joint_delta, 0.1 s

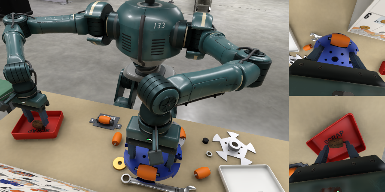R joints 92 65 -102 107 -92 80 -138, 430 -319 840, 0 0 -100, 0 -100 0, 54. L joints 96 25 -89 72 -86 95 -133, 557 139 953, 0 0 -100, 0 -100 0, 82. Torso joints 327. Base. Camera 837 174 1369, -78 -17 -61, -25 97 5

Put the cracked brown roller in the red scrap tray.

R520502515511517530507504 L502499501497503505499488 B500500500
